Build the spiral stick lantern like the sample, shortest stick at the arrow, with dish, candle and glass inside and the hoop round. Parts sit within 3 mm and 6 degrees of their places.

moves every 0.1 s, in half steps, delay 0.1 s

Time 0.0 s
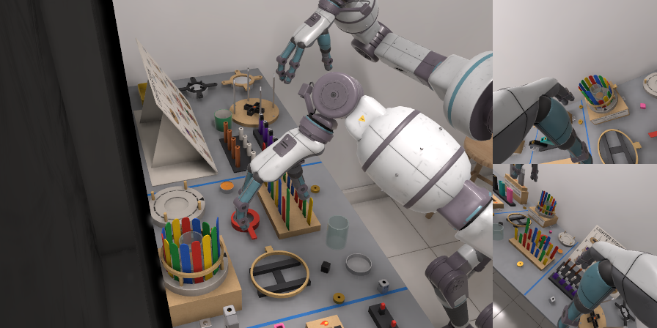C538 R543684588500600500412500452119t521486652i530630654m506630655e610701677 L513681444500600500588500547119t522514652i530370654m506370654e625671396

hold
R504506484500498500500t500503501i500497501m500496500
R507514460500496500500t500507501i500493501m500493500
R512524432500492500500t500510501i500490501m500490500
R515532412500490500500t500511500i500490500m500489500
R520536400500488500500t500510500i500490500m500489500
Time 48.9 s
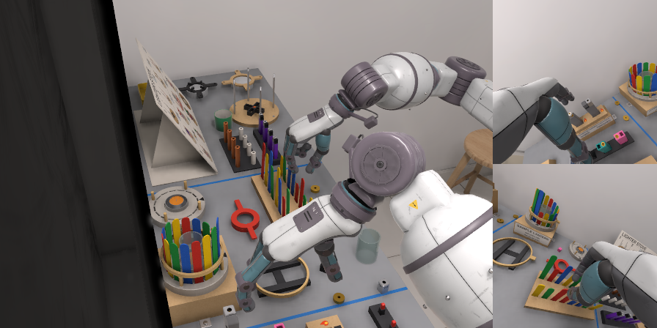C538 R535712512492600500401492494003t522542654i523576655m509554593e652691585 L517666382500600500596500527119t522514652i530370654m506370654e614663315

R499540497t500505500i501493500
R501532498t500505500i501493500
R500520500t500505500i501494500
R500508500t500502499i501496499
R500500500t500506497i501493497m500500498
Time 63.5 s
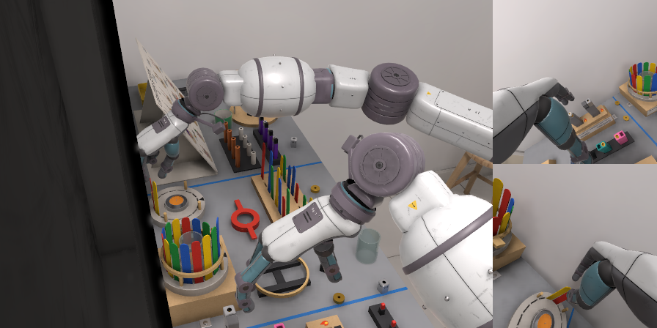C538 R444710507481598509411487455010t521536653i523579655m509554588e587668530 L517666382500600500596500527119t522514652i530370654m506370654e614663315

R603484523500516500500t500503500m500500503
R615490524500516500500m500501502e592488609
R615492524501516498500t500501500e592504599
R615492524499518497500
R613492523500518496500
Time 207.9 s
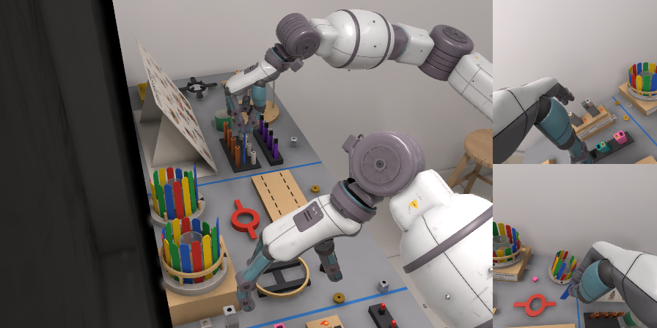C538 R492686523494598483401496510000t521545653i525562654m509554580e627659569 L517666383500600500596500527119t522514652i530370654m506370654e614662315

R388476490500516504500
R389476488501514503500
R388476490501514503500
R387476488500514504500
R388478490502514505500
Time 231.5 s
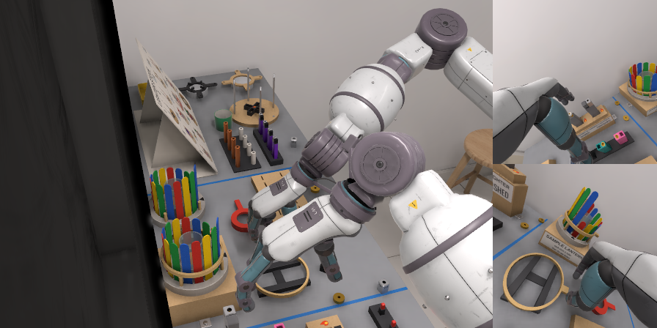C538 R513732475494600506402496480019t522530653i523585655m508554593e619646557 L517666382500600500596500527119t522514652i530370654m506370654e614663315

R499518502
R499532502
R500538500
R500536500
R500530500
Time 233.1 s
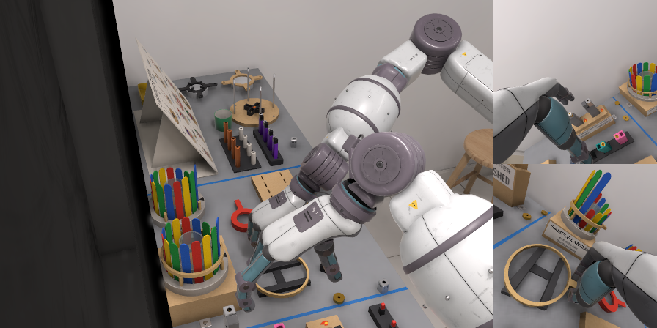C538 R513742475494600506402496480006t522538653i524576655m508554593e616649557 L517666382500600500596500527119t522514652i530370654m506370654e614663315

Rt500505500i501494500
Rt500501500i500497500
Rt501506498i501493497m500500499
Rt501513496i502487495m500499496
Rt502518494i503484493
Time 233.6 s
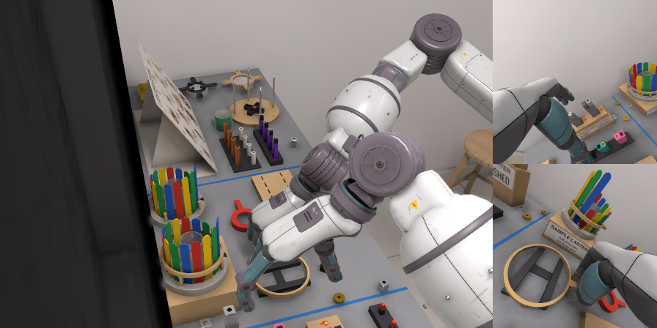C538 R513742475494600506402496480002t521540653i524572655m508554591e616649557 L517666382500600500596500527119t522514652i530370654m506370654e614663315

Ri503484495m500500496
R500492500m500500496
R500480500m500500496
R499460502i502483494m500500496
R497442507
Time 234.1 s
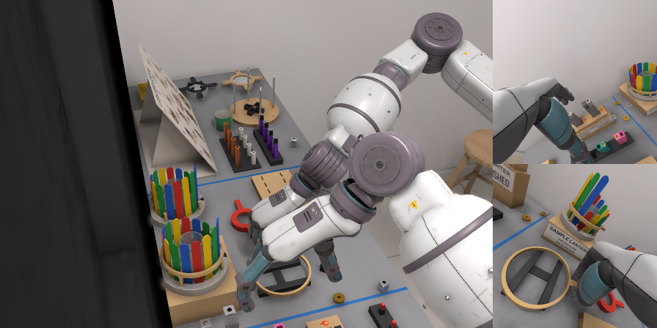C538 R513738475494600506402496480001t521542653i525572655m508554585e617648557 L517666382500600500596500527119t522514652i530370654m506370654e614663315

R491428522m500500496e524492516
R484420545
R476426568m500500496
R466438586
R462456597m500501498
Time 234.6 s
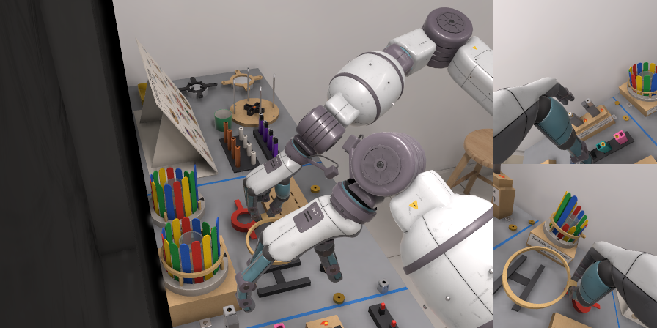C538 R508720488494600506402496480001t521542653i524572655m509554580e625648563 L517666382500600500596500527119t522514652i530370654m506370654e614663315

R460462602
R456466601500498500500
R451462597
R442462589
R431460578
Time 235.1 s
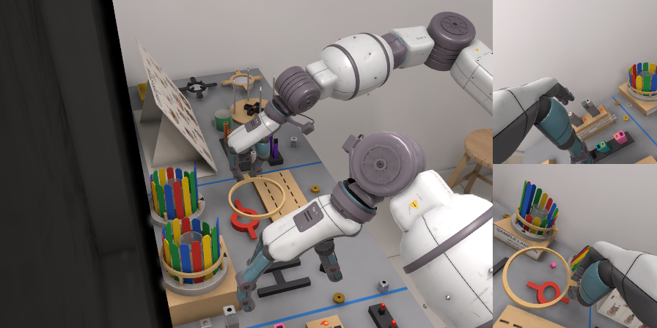C538 R496711513495600505402496479002t521542653i524572655m509555579e628652567 L517666383500600500596500527119t522514652i530370654m506370654e614663315

R420462567
R411462557500500500500
R403462546
R397464537
R396466530
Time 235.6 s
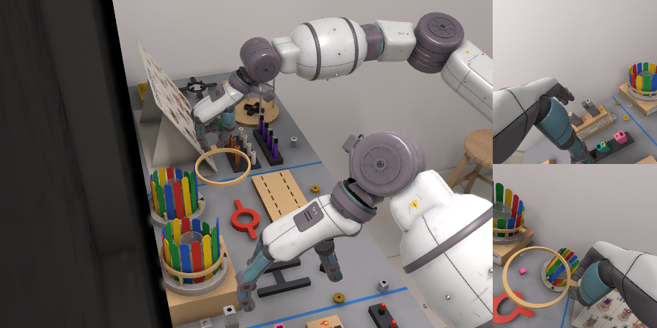C538 R474701528495600505402497479002t521542653i524572655m509555579e613648554 L517666382500600500596500527119t522514652i530370654m506370654e614663315

R395466527
R402476524
R417492519501500503500
R429508517t504515496m500501500
R450522513
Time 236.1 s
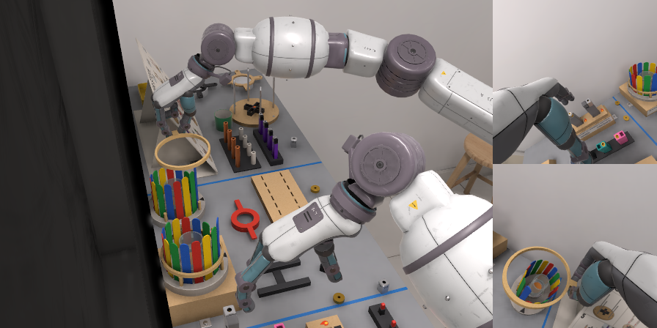C538 R451696534495600505402496478002t521542653i524572655m509555579e590655529 L517666382500600500596500527119t522514652i530370654m506370654e614663315

R470540505
R488536504
hold
R501502503
hold
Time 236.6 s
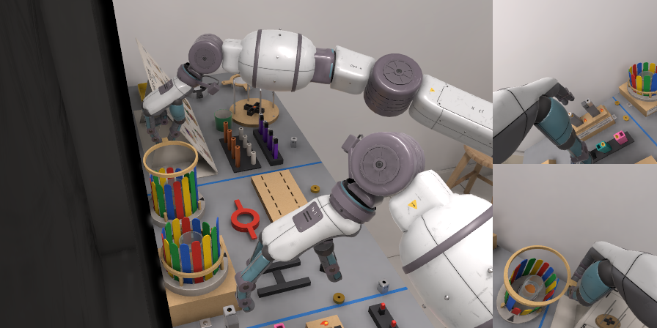C538 R447702535494600506402496479002t522541653i524572655m509556579e586660525 L517666383500600500596500527119t522514652i530370654m506370654e614663315

hold
R499500502497500501500
R500500504493502502500
R502506507491502501500
R503512503
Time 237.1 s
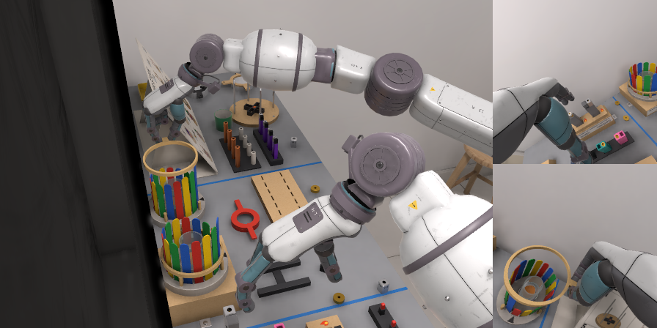C538 R448702535494600502402494480002t522541653i524572655m509556579e587661526 L517666382500600500596500527119t522514652i530370654m506370654e614663315

R500520500
R499524497
R499530497
R500534500
R501536503t502516495
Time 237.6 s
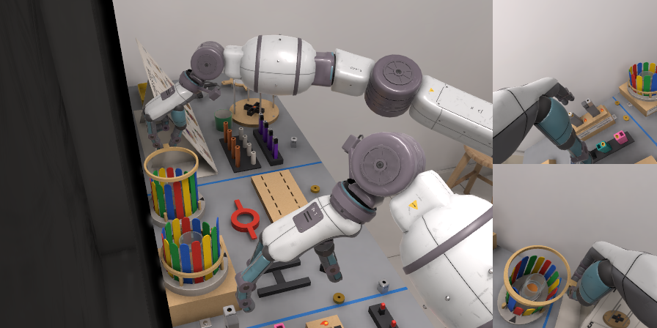C538 R448708535494600502402494480002t522541653i524572655m509556579e587662528 L517666382500600500596500527119t522514652i530370654m506370654e614663315

R501538503
R500536500
R500538500
R499538502
R499538502
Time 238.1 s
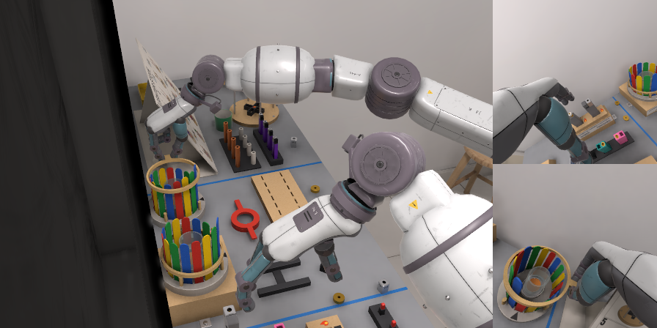C538 R448719536494600502402494480002t522541653i524572655m509556579e588666531 L517666382500600500596500527119t522514652i530370654m506370654e614663315

R500536500
R502536501
R501538503
R499538502
R498536499
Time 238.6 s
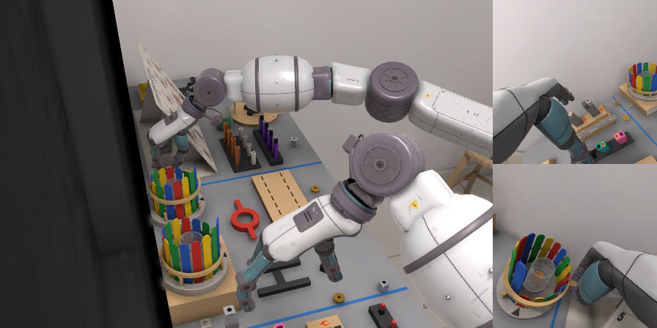C538 R448728536494600502402494480002t522541653i524572655m509556579e588670533 L517666382500600500596500527119t522514652i530370654m506370654e614663315

R498530499
R500522500
R502512501
R502506501
hold
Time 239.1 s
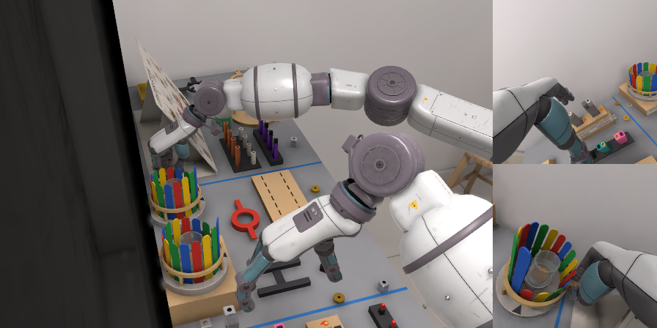C538 R448733536494600502402494479002t522541653i524572655m509556579e588672533 L517666382500600500596500527119t522514652i530370654m506370654e614663315

hold
Rt502515495i503484494
Rt501507498i501492498
Rt500499500i500501500
hold
Ri500501500
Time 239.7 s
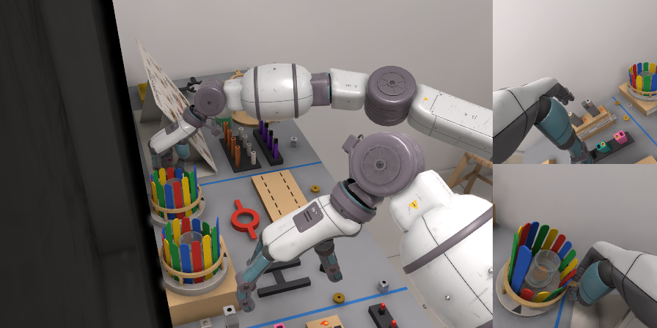C538 R448734536494600502402494479004t521540653i524573655m509556579e588672533 L517666382500600500596500527119t522514652i530370654m506370654e614663315

Rt500499500
Ri500501500
Rt500495500i499506499m500500501
Rt500491500i498511499m500498505
Rt500491500i498511500m500499504
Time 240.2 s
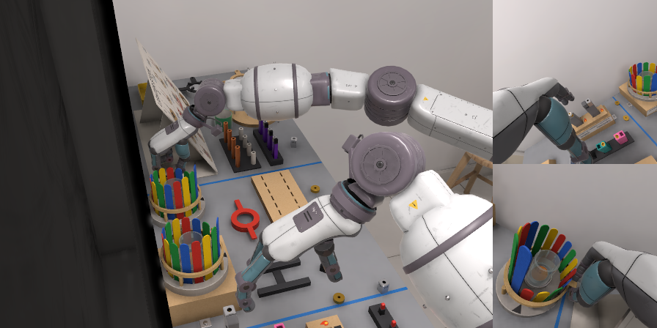C538 R448733536494600502402494479009t521537653i524577655m509556579e588672533 L517666382500600500596500527119t522514652i530370654m506370654e614663315

Rt500495500i499506500m500499508
Rm500500505
Rt500501500
R500490500m500500503
R500474500
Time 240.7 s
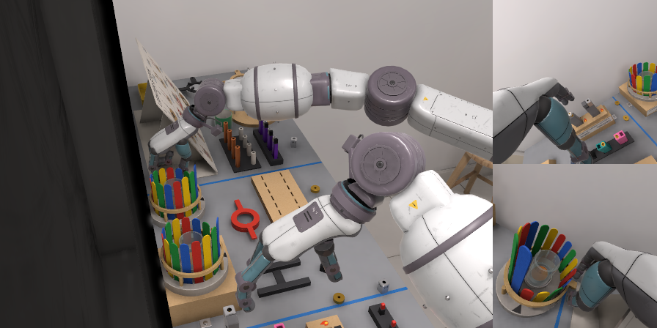C538 R448733536494600502402494479019t521530653i522585655m509554587e588672533 L517666382500600500596500527119t522514652i530370654m506370654e614663315

R501458498m500500503
R501450498m500500503
R500436500
R500420500m500500502
R500404500
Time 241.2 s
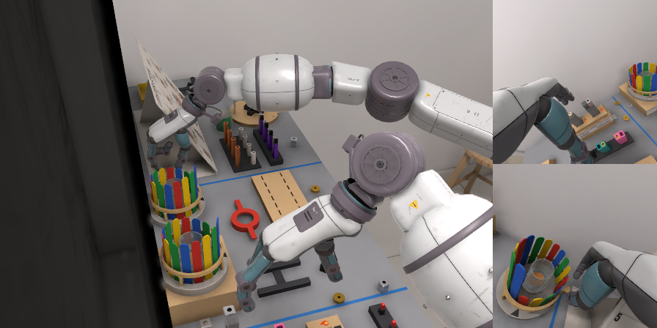C538 R448721536494600501402494480018t521531653i522585655m509554592e588667532 L517666382500600500596500527119t522514652i530370654m506370654e614663315

R502398501
R504394506
R509394510
R520402525
R533416541
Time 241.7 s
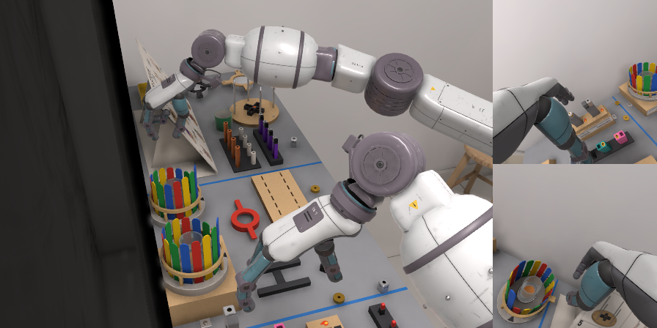C538 R449695537493600501402494480018t521531653i522585655m509554592e587658525 L517666382500600500596500527119t522514652i530370654m506370654e614663315

R542458553
R539510550
R525550534
R511556515
R501540503
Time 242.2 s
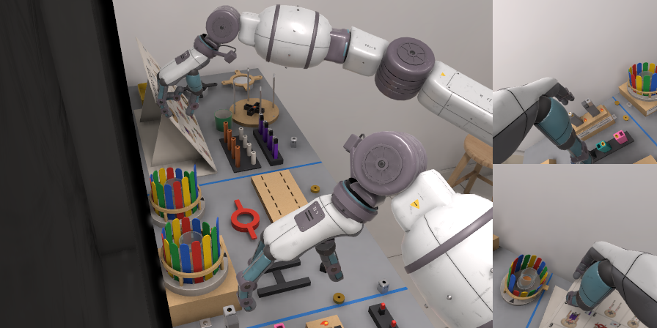C538 R457692548494600501402494480018t521531653i523585655m509554592e596656538 L518665383500600500596500527119t522514652i530370654m506370654e614663315

R499518497i500501500
hold
hold
hold
hold
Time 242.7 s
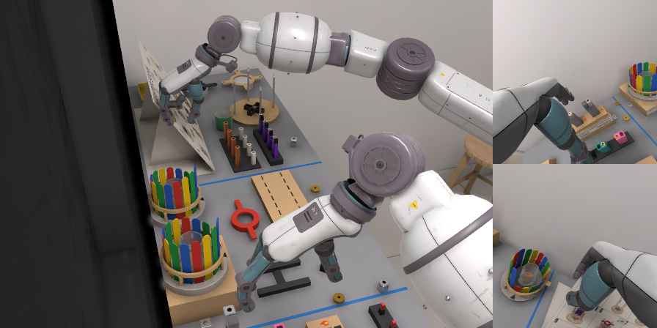C538 R457696548494600501402494480018t521531653i523585655m509554593e596657539 L517666382500600500596500527119t522514652i530370654m506370654e614663315

hold
hold
R500500500
hold
hold
